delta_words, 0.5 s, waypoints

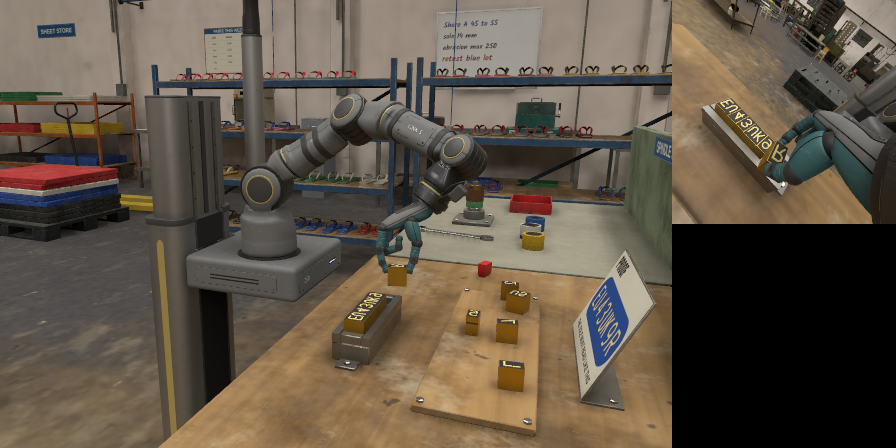R 103 274 870, -3 98 -21, -98 1 18, 16, tips 13 18 104, 15 57 106, 6 37 53. Base. Camera 385, 0 22 97, 100 0 0

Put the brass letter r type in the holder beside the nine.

R left 25 down 24 away 16 cw 11 close 14t504521494i501479492m500501499 B500500500
